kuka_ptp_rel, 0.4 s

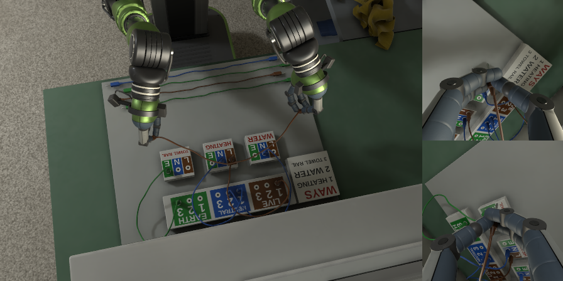R joints -11 17 112 154 80 26, 627 -181 167, 24 -8 -97, -90 36 -26, 0, tips 0 -7 144, 12 -2 143, -12 11 147. L joints -8 17 112 152 81 28, 627 218 168, 23 10 -97, 85 46 25, 0, tips 0 6 143, 12 3 142, -12 -12 146. Torso joints 547. Base. Camera 899 -114 992, -27 9 -96, 20 98 4

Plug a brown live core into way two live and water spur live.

R: PTP_REL {A1 0.49, A2 2.34, A3 -4.59, A4 1.63, A5 -7.13, A6 20.93}
R: SET_thumb({thumb_x 0.0, thumb_y 3.2, thumb_z -2.1})
R: SET_index({index_x 0.0, index_y -2.3, index_z -1.5})
R: SET_middle({middle_x 0.0, middle_y -2.6, middle_z -2.0})
L: PTP_REL {A1 4.16, A2 1.29, A3 -2.91, A4 2.69, A5 -7.17, A6 19.85}
L: SET_thumb({thumb_x 0.0, thumb_y -7.0, thumb_z -7.3})
L: SET_index({index_x 0.0, index_y 6.4, index_z -5.8})
L: SET_middle({middle_x 0.0, middle_y 7.4, middle_z -7.0})
